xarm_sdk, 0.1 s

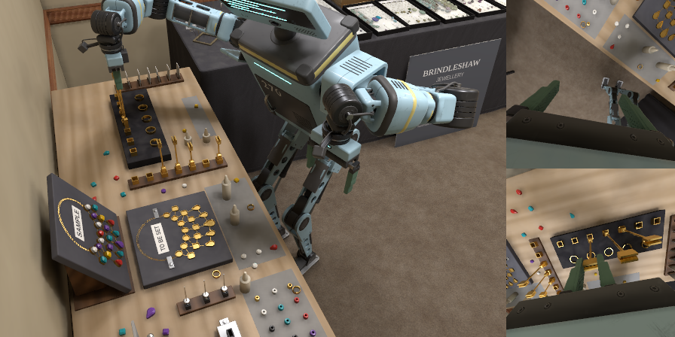R 534 -350 240, 2 0 -100, -36 -93 0, 24. L 383 428 290, 0 0 -100, 0 -100 0, 110. Base. Camera 1048 871 1033, -50 -54 -68, -74 67 2
right.set_servo_cartesian([533.7, -350.2, 240.4, -179.8, -1.2, -21.2])
right.set_gripper_position(183)
left.set_servo_cartesian([382.5, 427.8, 289.7, -180.0, 0.0, 0.1])
left.set_gripper_position(850)
base.move(0.0, 0.0, 0.0)

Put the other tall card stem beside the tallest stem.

right.set_servo_cartesian([534.4, -349.5, 237.0, -179.7, -1.3, -21.2])
right.set_gripper_position(0)
left.set_servo_cartesian([382.4, 427.9, 289.7, -180.0, 0.0, 0.1])
base.move(-0.1, -0.1, 0.0)
